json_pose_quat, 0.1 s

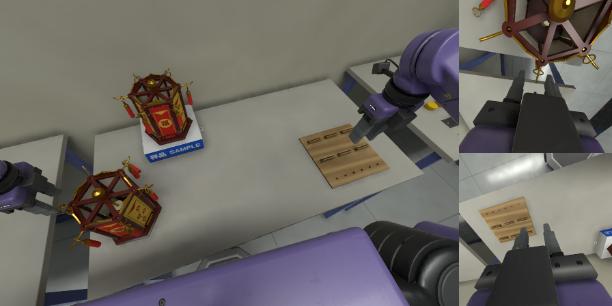R 329 -420 323, 0 0 -100, 0 100 0, 33. L 383 395 224, 0 0 -100, -100 -7 0, 42. Base. Head -14 57. Camera 116 -17 709, 53 -13 -84, -24 -97 0
{"right": {"position": [0.329, -0.420, 0.323], "rotation": [0.001, 0.000, 1.000, -0.001], "gripper": 0.033}, "left": {"position": [0.383, 0.395, 0.224], "rotation": [0.000, -0.732, 0.681, 0.003], "gripper": 0.042}, "base": [0.000, 0.000, 0.000], "head": [-0.240, 1.000]}

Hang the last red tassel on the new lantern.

{"right": {"position": [0.330, -0.420, 0.323]}, "left": {"position": [0.416, 0.395, 0.242], "rotation": [0.000, -0.802, 0.597, 0.003]}, "head": [-0.238, 1.000]}
